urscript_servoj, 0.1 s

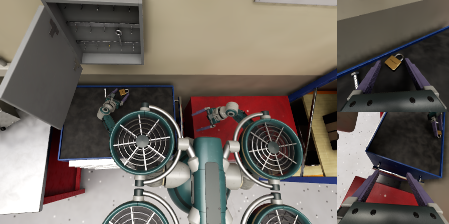R joints 60 36 -51 109 93 -88 136, 305 -29 1099, -10 56 -82, 95 30 9, 80. L joints 38 40 4 34 83 -55 104, 504 420 978, 79 -28 -55, -33 -94 0, 69. Torso joints 665. Camera 13 226 2138, 31 -9 -95, 3 -99 10
servoj([1.0504, 0.6246, -0.8892, 1.9031, 1.6285, -1.5274, 2.3723]) # right
rq_move(0) # right
servoj([0.6615, 0.6914, 0.0655, 0.5911, 1.4506, -0.9650, 1.8105]) # left
rq_move(35) # left
set_torso([0.665])

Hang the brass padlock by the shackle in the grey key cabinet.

servoj([0.6678, 0.6871, 0.0679, 0.5721, 1.4538, -0.9625, 1.7931]) # left
rq_move(162) # left
